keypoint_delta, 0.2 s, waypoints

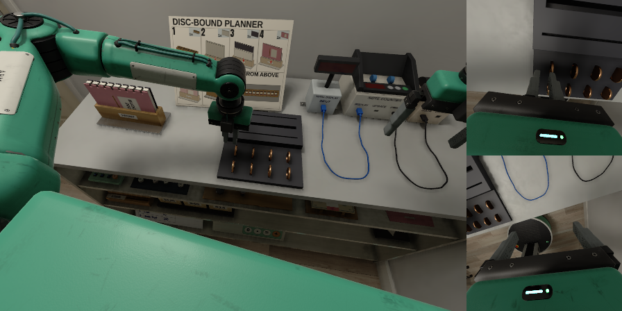R 377 313 270, 0 100 0, 96 0 -27, 110. L -9 486 403, -1 100 0, 97 1 -23, 18. Base. Camera 1325, 0 82 57, 100 0 0

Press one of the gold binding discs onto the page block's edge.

R500500500500501500500500500 L517507493502500502501500496
